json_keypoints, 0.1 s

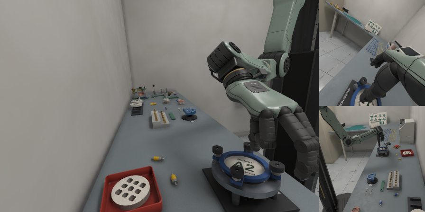R 603 223 125, 3 20 -98, 39 90 20, 101, tips 20 -5 149, 31 114 151, 8 117 150, -13 48 80. Camera 929 355 317, -44 -86 -25, -88 48 -8
{"arm": {"points": [598.5, 199.4, 242.8, 578.6, 168.9, 113.4, 626.4, 277.6, 137.1], "thumb": [20.1, -4.7, 149.0], "index": [30.6, 114.0, 150.5], "middle": [8.3, 117.1, 150.1], "ring": [-13.2, 48.3, 80.0]}}

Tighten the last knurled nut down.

{"arm": {"points": [590.5, 216.6, 244.0, 570.3, 173.4, 122.1, 612.7, 268.8, 126.1], "thumb": [19.5, 5.8, 149.0], "index": [30.6, 106.6, 150.1], "middle": [8.2, 106.0, 150.1], "ring": [-13.2, 48.3, 79.9]}}
